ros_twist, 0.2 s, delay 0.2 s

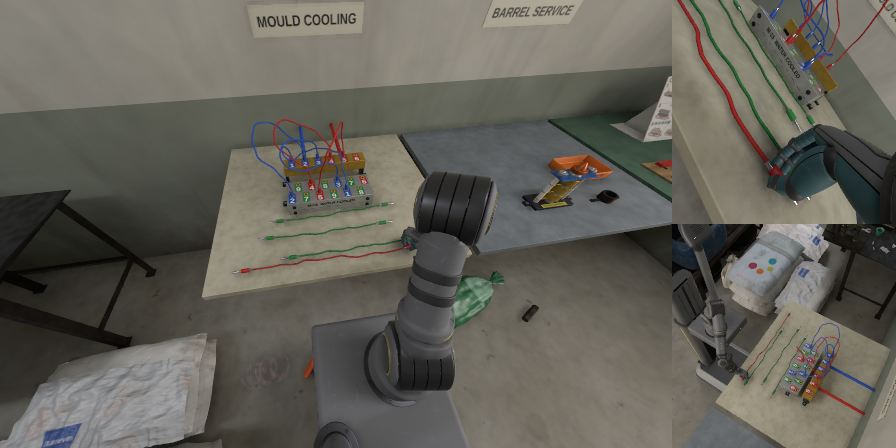R 400 -167 15, 6 -8 -100, 96 26 4, 8, tips 11 27 104, 19 49 106, 5 48 105. Base. Head -9 52. Camera 13 146 675, 62 -9 -78, -15 -99 0

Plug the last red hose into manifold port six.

twist: {linear: {x: 0.001, y: 0.007, z: 0.016}, angular: {x: 0.00, y: 0.00, z: 0.00}}
gripper: {position: 0.000}
thumb: {thumb_x: 0.000, thumb_y: 0.000, thumb_z: 0.000}
index: {index_x: 0.000, index_y: 0.000, index_z: 0.000}
middle: {middle_x: 0.000, middle_y: 0.000, middle_z: 0.000}
cmd_vel: {linear: {x: 0.000, y: 0.000}, angular: {z: 0.00}}
head: {pan: 0.00, tilt: 0.00}
